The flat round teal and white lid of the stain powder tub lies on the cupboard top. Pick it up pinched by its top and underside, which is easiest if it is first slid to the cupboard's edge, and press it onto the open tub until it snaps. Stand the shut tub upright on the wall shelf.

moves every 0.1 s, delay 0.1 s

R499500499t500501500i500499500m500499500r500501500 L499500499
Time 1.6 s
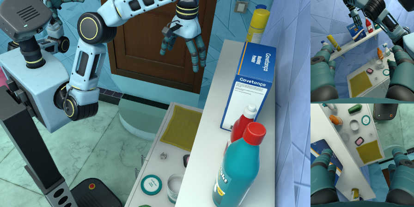C544 R520604408500600500427500568112t519434631i519566631m481566631r481434631e455587419 L411602491578507437441541431112t519566631i519434631m481434631r481566631e367673541

R499493495498502497500t500512500i500488500m500488500r500512500
R499483490494504493500
R499467480487509486500t500511500i500489500m500489500r500511500
R499452471480513479500t500510499i500490499m500490499r500510499
R499440463473518474500t500511500i500490500m500490500r500510500
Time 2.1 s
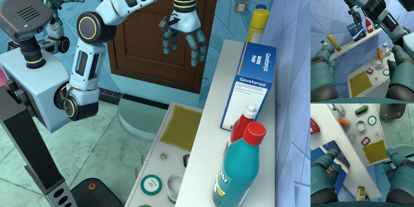C544 R521597404510599490432513572090t519447631i519554632m481554632r481446632e454587420 L412602491578507437440541431112t519566631i519434631m481434631r481566631e367673541

R500432458467521471500t500511500i500489500m500489500r500511500
R502432457462524470500t500512500i500489500m500489500r500511500
R506436458458525472500t500512500i500489500m500489500r500511500e508509516
R510443461455526475500t500512500i500489500m500489500r500511500
R514451464453526479500t500512500i500489500m500489500r500511500
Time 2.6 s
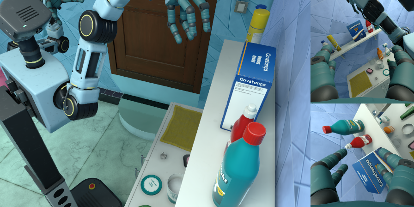C544 R522570386532571438472570566057t519465631i519538631m481538631r481462631e455589423 L411602491578507437441541431112t519566631i519434631m481434631r481566631e367673541

R515459469452526482500t500507500i500488500m500488500r500512500
R514467474450526485500t500505500i500489500m500489500r500511500
R511475483449525488500t500504500i500494500m500494500r500506500
R506482492448524490500t500504499i500495499m500495499r500505499e529551539
R501490505447521491500t500510497i500487496m500487496r500513496
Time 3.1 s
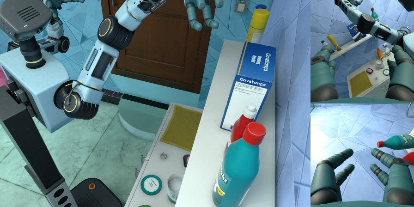C544 R527554374509506401505600507032t519476631i519525632m481525632r481475632e465600435 L411602491578507437441541431112t519566631i519434631m481434631r481566631e367673541

R497497517445518493500t500501500i500499500m500499500r500501500
R493508532444513496500t500498501
R492519544444510500500
R493533555444505505500e516618515 Le501501499
R495546562445502509500r500499500
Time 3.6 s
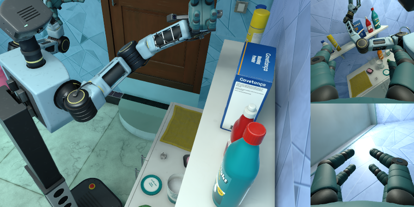C544 R526554385488433427504574432029t519477631i519522631m481522631r481478631e476632450 L412602491578507437440541431112t519566631i519434631m481434631r481566631e367673541

R497558564448499514500
R499567562452497518500
R501574558457496521500e477619442 L498499498
R502579553460496523500e468605428
R501582548463496523500e461588416
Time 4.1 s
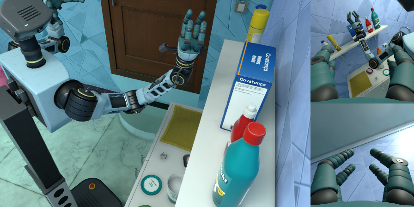C544 R528579413513402488497512401029t519477631i519523631m481523631r481477631e475685441 L411602491577507437440541431112t519566631i519434631m481434631r481566631e367672541

R500584544466496524500e456571406
R498585541468497524500e453552400
R496587538470497523500
R494588535471497523500
R493589531473497523500
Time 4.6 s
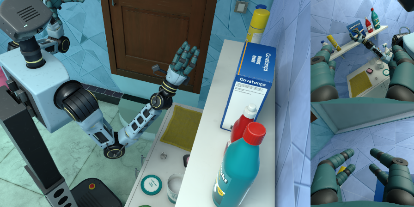C544 R530615432547418533506466406029t519477631i519523631m481523631r481477631e455715404 L411602491577507437440541431112t519566631i519434631m481434631r481566631e367673541

R493590527475497524500
R492592522477498524500
R492593515479500525500e481464421
R492595508479502525500e489459430
R492594500479505525500e496456439
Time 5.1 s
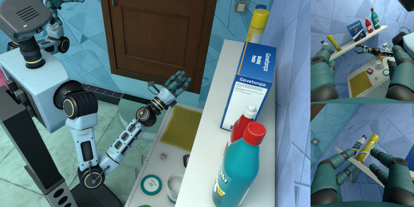C544 R528655443569454556525443422029t519477631i519523631m481523631r481477631e439710367 L411602491577507437440541431112t519566631i519434631m481434631r481566631e367673541

R491594493479508526500e500458450
R490593485478511526500e503460460
R489592478477513525500e505466469
R487589470475514524500e507469475
R485586463473515524500e508474481
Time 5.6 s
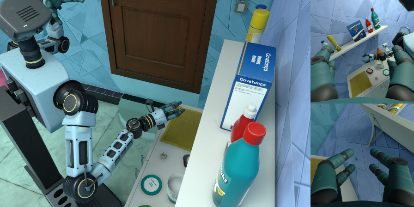C544 R525695439586500552539434436029t519477631i519523631m481523631r481477631e436694347 L411602491578507437441541431112t519566631i519434631m481434631r481566631e367673541

R481581457471515524500e508477485
R478577452469516523500e508483490
R473572448467516524500e507488493
R469567444465516524500e507493496
R465559444465515525500e507497499
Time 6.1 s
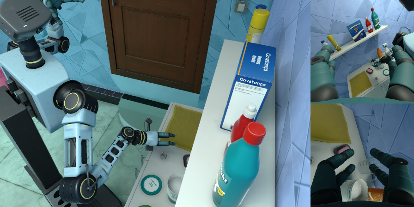C544 R516730419586547521551426456029t519477631i519523631m481523631r481477631e438685340 L411602491578507437440541431112t519566631i519434631m481434631r481566631e367673541

R464549448467513524500e507502502
R467537457472511521500e506505503
R474526468479508517500
R483515480487506511500
hold
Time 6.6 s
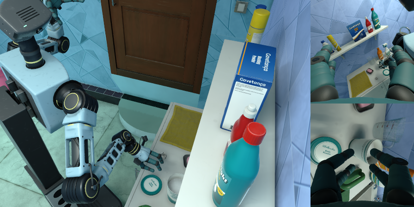C544 R501750399566573482570432477029t519477631i519523631m481523631r481477631e441685340 L411602491578507437440541431112t519566631i519434631m481434631r481566631e367673541

hold
hold
R499499500500500500500
hold
R499500499 L498501499
R500505499500500500500e501505500 L498505499e499505500
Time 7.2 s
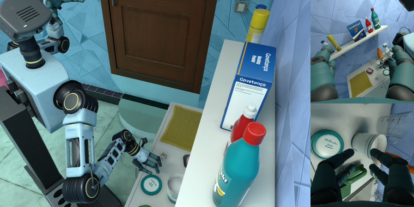C544 R500751398564574480571433477029t519477631i519523631m481523631r481477631e441686341 L411602491578507437441541431112t519566631i519434631m481434631r481566631e367673541

R500513499e501513500 L498513499e499513500
R499522500e501522501 L499522499e499522500
R499529500e500528501 L499529499e499530499
R499532500e500530502 L499532499e499533498
R499530500e500529501 L499530499e499531499
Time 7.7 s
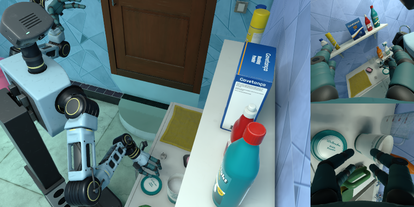C544 R500759398564574480571433477029t519477631i519523631m481523631r481477631e441692341 L411610491578507437441541431112t519566631i519434631m481434631r481566631e367679541

R499527499e500527500 L498527499e500528500
R499525499e500527500 L498525499e501526501
R499521499e501525499 L498521499e502521502
Re501517499 L499513499
hold
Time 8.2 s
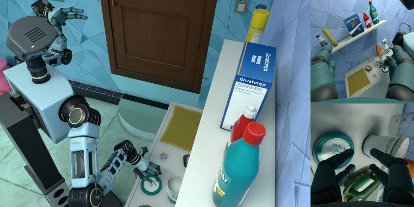C544 R500770398564574480571433477029t519477631i519523631m481523631r481477631e441704341 L411621491578507437440541431112t519566631i519434631m481434631r481566631e367691541

R499501500
hold
hold
hold
R501510498
R502520497
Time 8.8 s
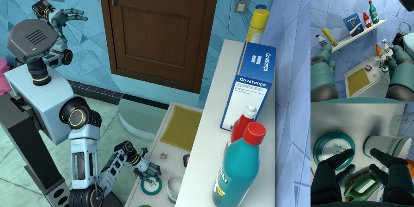C544 R500771398564574480571433477029t519477631i519523631m481523631r481477631e441706341 L411622491578507437441541431112t519566631i519434631m481434631r481566631e367693541

R502527496
R502528497
R501525498
R500521499e502507505
R499514499
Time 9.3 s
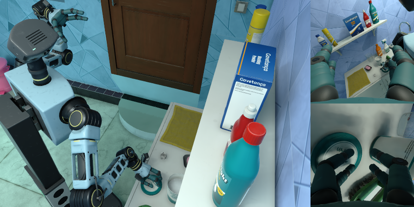C544 R502781397564574480571433477029t519477631i519523631m481523631r481477631e440709343 L412622491578507437440541431112t519566631i519434631m481434631r481566631e367693541

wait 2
Rt500495501r500495501 L500500499
hold
Rt500493502r500493502
R497502500t500492502r500492502
R491501502
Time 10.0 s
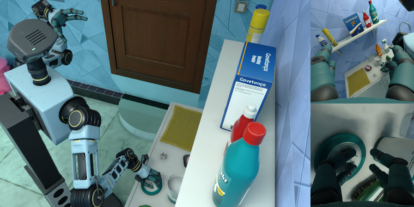C544 R501783397564574480571433477026t519481630i519523631m481523631r481481630e441710344 L411622491578507437441541431112t519566631i519434631m481434631r481566631e367693541

R484501504t500491502r500491502
R479501505t500490502r500490502
R476501506
R476501507t500490502r500490502
R477501506
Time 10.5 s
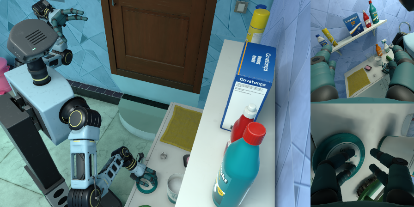C544 R495783400564574480570433477028t519479631i519523631m481523631r481479631e438711344 L411622491578507437441541431112t519566631i519434631m481434631r481566631e367693541

R479501505t500490502r500490502
R484501504e496503502
R490502502t500491501
hold
hold
